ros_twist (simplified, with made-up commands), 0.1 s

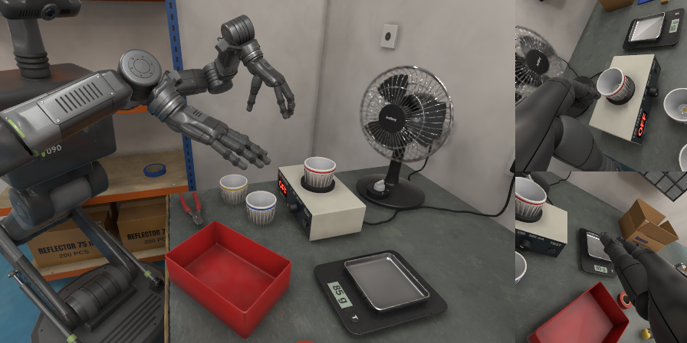R 557 48 237, 11 7 -99, 93 33 12, 31, tips 57 103 74, 27 144 96, 5 154 102, -18 145 97, -40 120 89. L 517 337 277, -1 0 -100, -100 0 1, 96, tips 15 12 123, 21 -106 124, 4 -106 125, -13 -107 122, -28 -104 102. Camera 889 -369 512, -44 77 -47, 87 50 1

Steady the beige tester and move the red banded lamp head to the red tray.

right_twist: {linear: {x: 0.064, y: 0.144, z: -0.138}, angular: {x: 0.08, y: -0.23, z: 0.59}}
right_gripper: {position: 0.030}
right_thumb: {thumb_x: 0.000, thumb_y: 0.000, thumb_z: 0.000}
right_index: {index_x: 0.000, index_y: 0.000, index_z: 0.000}
right_middle: {middle_x: 0.000, middle_y: 0.000, middle_z: 0.000}
right_ring: {ring_x: 0.000, ring_y: 0.000, ring_z: 0.000}
right_little: {little_x: 0.000, little_y: 0.000, little_z: 0.000}
left_twist: {linear: {x: 0.181, y: -0.012, z: -0.044}, angular: {x: 0.00, y: 0.00, z: 0.00}}
left_gripper: {position: 0.096}
left_thumb: {thumb_x: 0.000, thumb_y: 0.000, thumb_z: 0.000}
left_index: {index_x: 0.000, index_y: 0.000, index_z: 0.000}
left_middle: {middle_x: 0.000, middle_y: 0.000, middle_z: 0.000}
left_ring: {ring_x: 0.000, ring_y: 0.000, ring_z: 0.000}
left_little: {little_x: 0.000, little_y: 0.000, little_z: 0.000}
